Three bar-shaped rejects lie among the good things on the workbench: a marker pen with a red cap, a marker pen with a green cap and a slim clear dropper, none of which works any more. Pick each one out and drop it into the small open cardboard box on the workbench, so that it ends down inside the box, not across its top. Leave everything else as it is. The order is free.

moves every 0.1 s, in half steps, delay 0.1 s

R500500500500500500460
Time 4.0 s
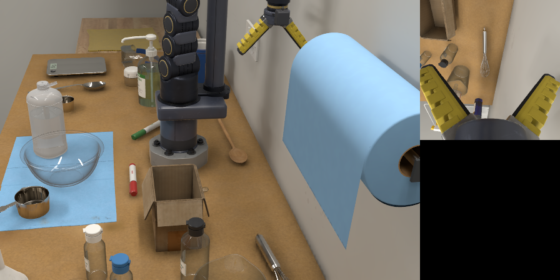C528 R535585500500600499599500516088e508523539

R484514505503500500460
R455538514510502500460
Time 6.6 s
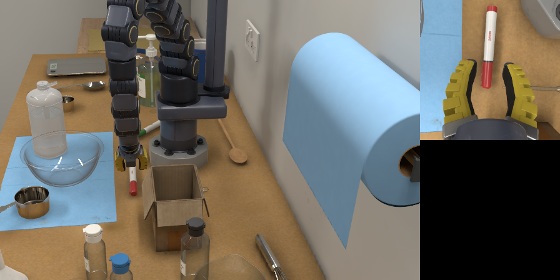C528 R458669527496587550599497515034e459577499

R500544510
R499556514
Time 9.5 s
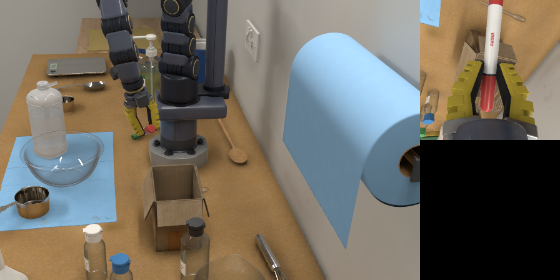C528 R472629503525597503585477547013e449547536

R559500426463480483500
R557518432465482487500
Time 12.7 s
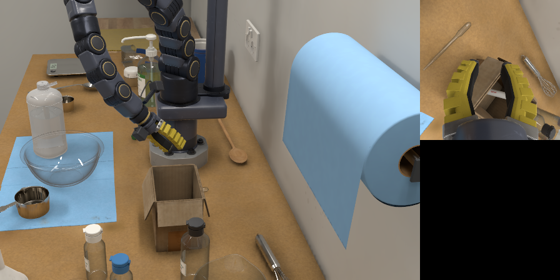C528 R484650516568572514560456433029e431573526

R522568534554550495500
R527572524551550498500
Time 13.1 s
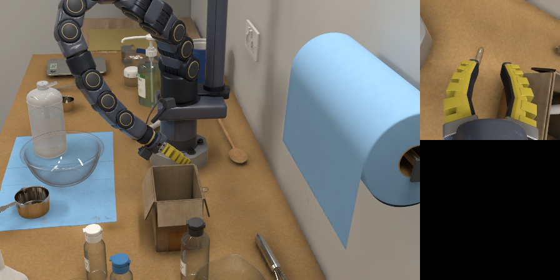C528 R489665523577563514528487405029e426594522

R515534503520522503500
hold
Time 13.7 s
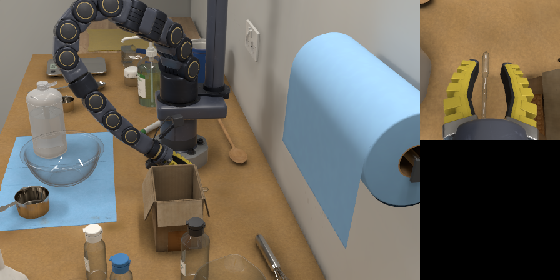C528 R492672524578562511514500401029e426602521

R531552512
R522544507
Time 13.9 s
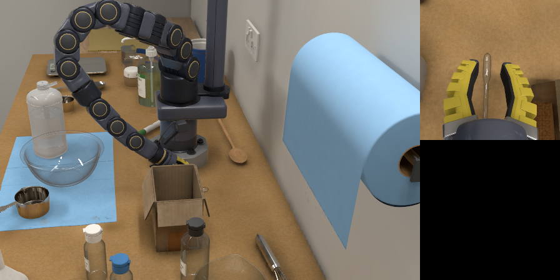C528 R496678525578561512515500401029e427610520

R515532503
R507518500
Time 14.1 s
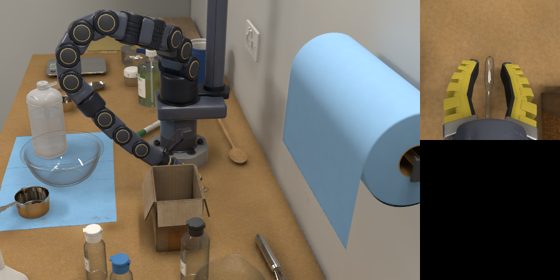C528 R498682526578562512514500401029e428613520

R503508500
hold
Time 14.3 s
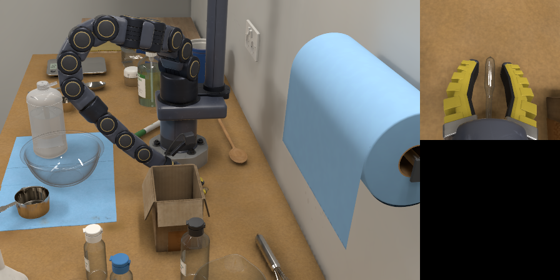C528 R499684526578562512515500401029e428615519

hold
R502500501500500500490
R502500501500500500490
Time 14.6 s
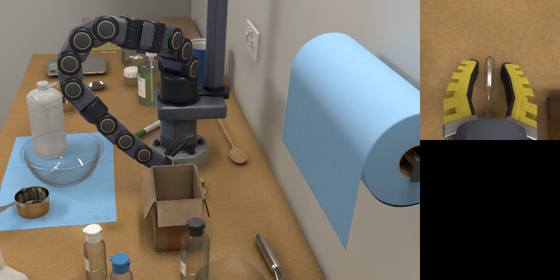C528 R499684526578562511515500401029e428616519

R502500501500500500490
R502500501501500498486
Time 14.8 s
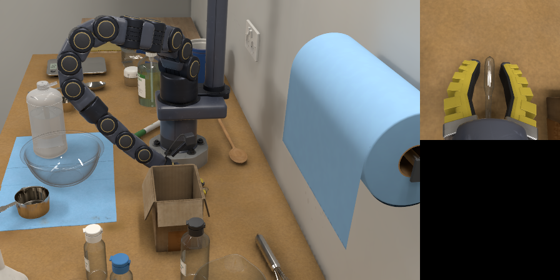C528 R499684526578562511514500401023e428615519

hold
R500500500500500500500
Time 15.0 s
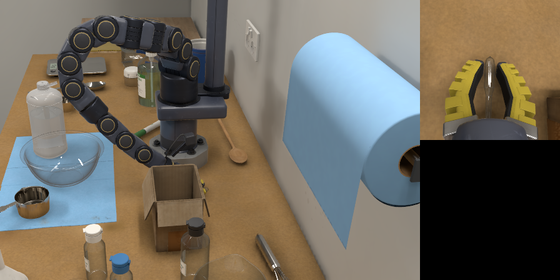C528 R499684526578561511515500401012e428616520

hold
hold
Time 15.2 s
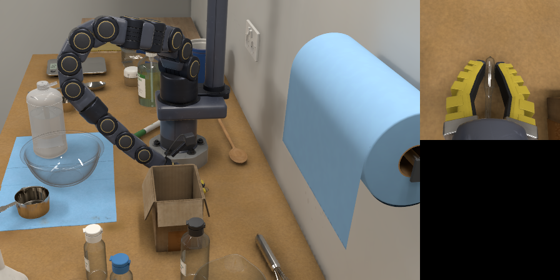C528 R499684526578562511515500401011e428616520

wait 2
R486480502496490502500
R470458500489476505500
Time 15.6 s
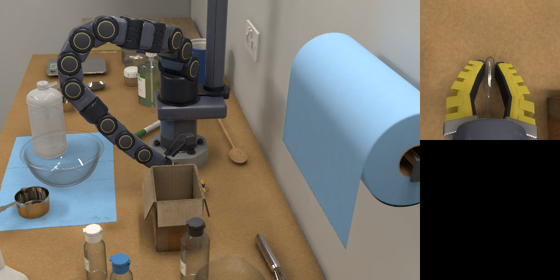C528 R499684526578562512516500401011e428613519

R452438497480464507500
R441424496473454510500
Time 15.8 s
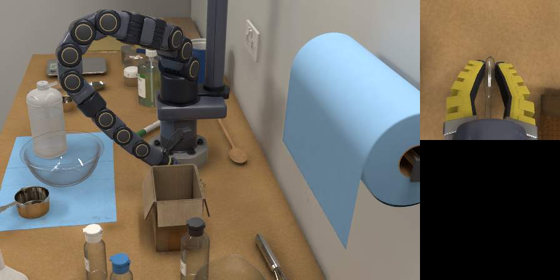C528 R495678526575564517527495404011e429602517

R440420491471452513500
R446424483469454515500
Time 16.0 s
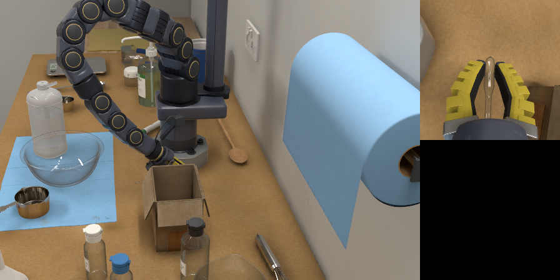C528 R488669525568570523544486411011e432586517

R457428474468456516500
R469430468469458519500
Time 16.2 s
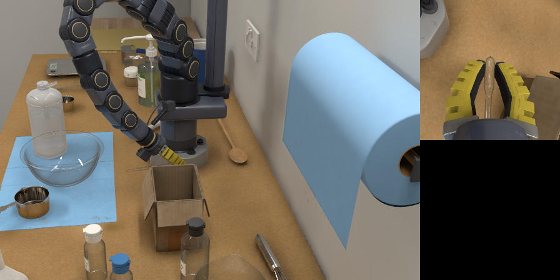C528 R482660523560576525559479422011e437573518

R482436460467458521500e557408520
R493442455469460519500e559422518
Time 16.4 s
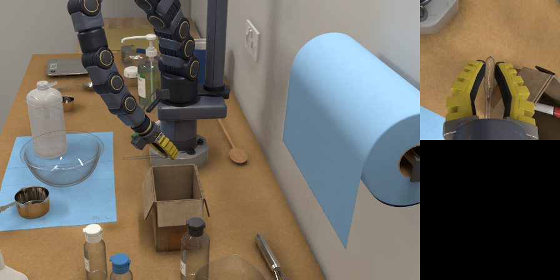C528 R480654520552582524569476432011e440567519

R503450452469462519500
R509458450470462520500
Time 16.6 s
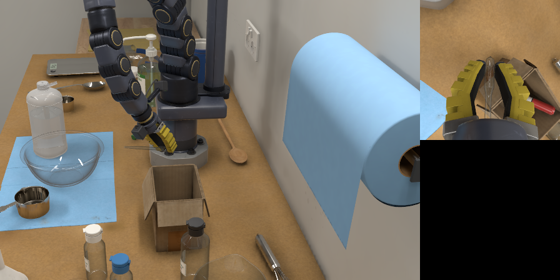C528 R479646514539590520583475450011e451555522

R514470451472460522500
R520480453472460522500
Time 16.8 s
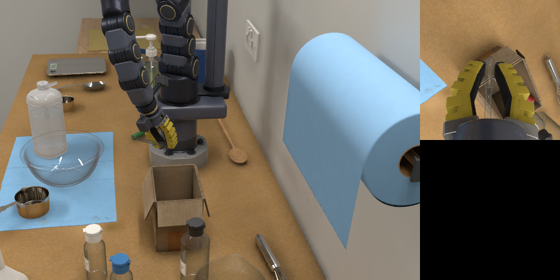C528 R480641508529595515591477466011e459550521

R524492450471462523500
R523502452472462522500
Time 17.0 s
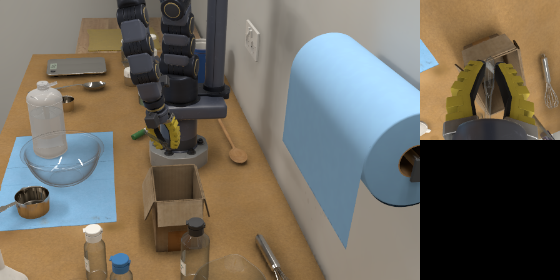C528 R482640504521597510596481479011e463548521

R519512460476466520500
R515516469481472516500
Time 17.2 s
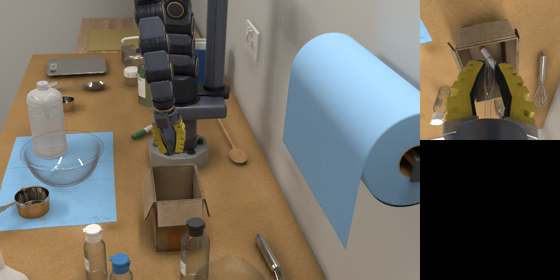C528 R485640497510599500599490499011e474547518

R509512481489484509500
hold
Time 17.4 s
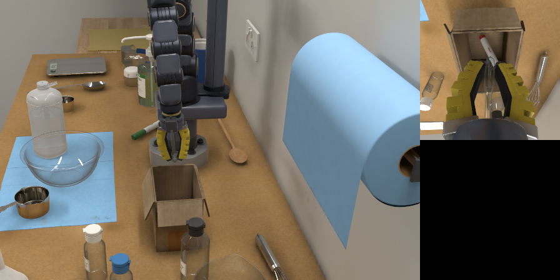C528 R487642494505600494600495508011e478548517

hold
hold
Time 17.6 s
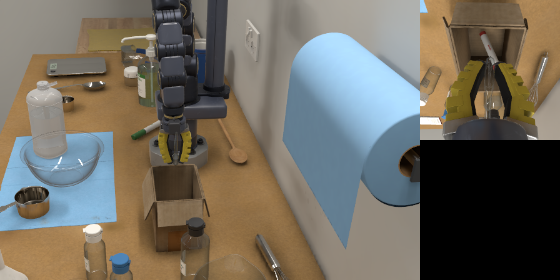C528 R487642494505600494599496509011e478548517

R500532500
R502562501
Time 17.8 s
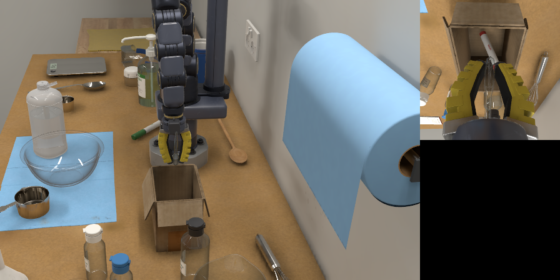C528 R487645494505600493599496509011e479550515

R500560503
R502544501500502500518
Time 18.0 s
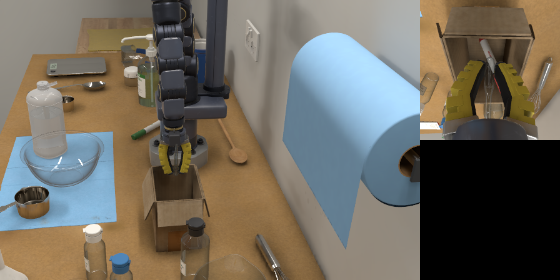C528 R487652494505600494599496509011e480555510

R501522498
hold
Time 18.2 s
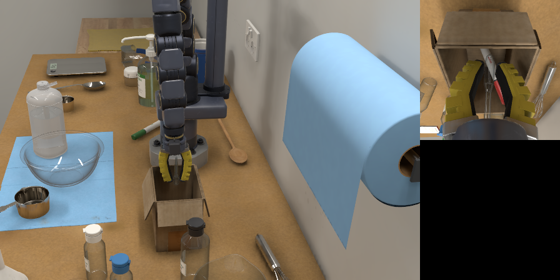C528 R487655494505600494600496508029e481558508

hold
hold
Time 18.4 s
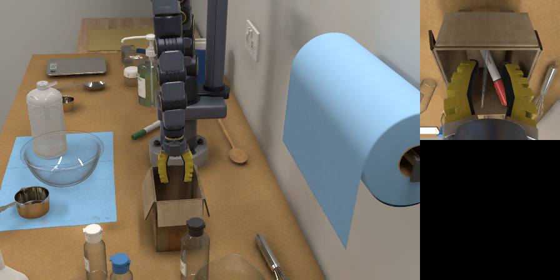C528 R487655494505600494600496508029e481558508

hold
hold
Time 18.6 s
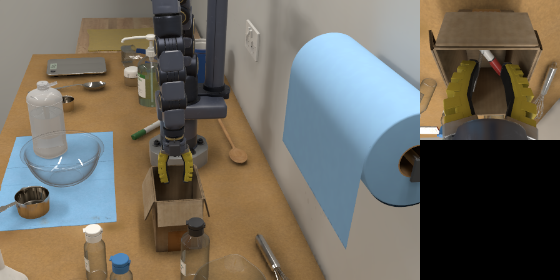C528 R487655494505600494600496508029e481558508

hold
hold
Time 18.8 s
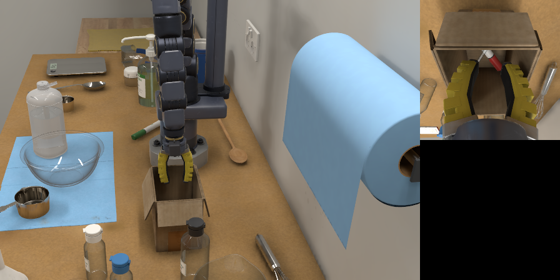C528 R487655494505600494600496508029e481558508

hold
R499482502512504497500
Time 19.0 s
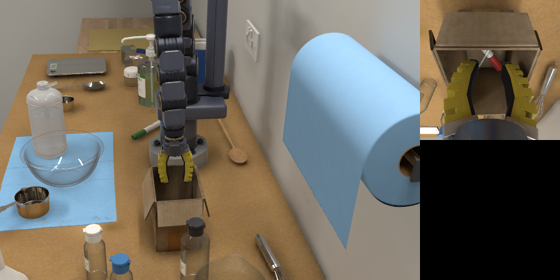C528 R487655494505600494600496508029e481558508

R496462505526508494503
R486456519535512493500
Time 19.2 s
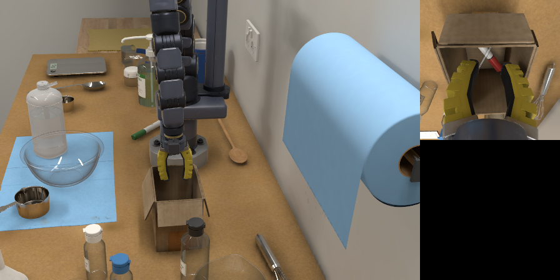C528 R487652494506600500600494506029e479556508

R469462542538516493500
R455472561538518493500
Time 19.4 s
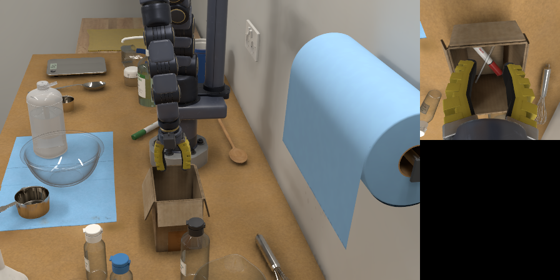C528 R483646499510598516600490497034e471553510

R447480580536518492500
R442488589533518492497
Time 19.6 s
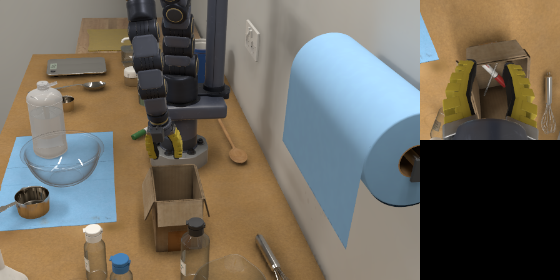C528 R477644508515595529599488489034e463552513

R444494593531518491500
R448500595530518490500
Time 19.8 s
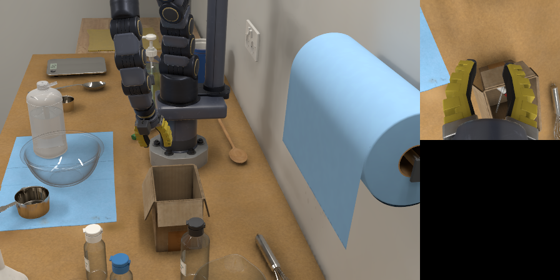C528 R471644518520590539597486481034e455553517

R451504598527518490500
R454508600525518489500
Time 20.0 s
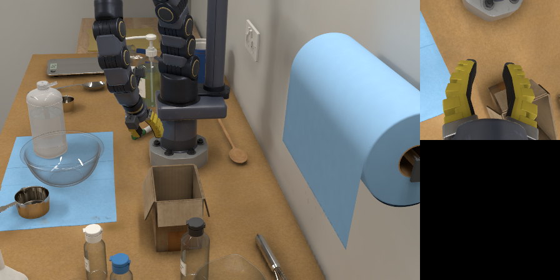C528 R465644529527585546595485472034e448555521

R457512600525516489500
R463518602523516489500
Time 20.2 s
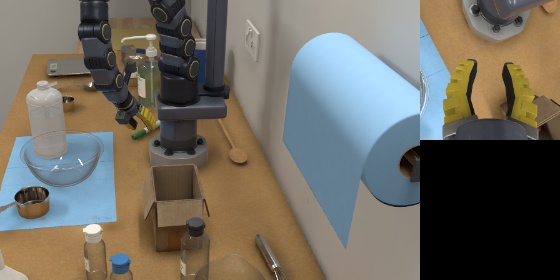C528 R460645540534578552592484464033e440559526

R469524601521516491500e431546544
R471530600520514493500
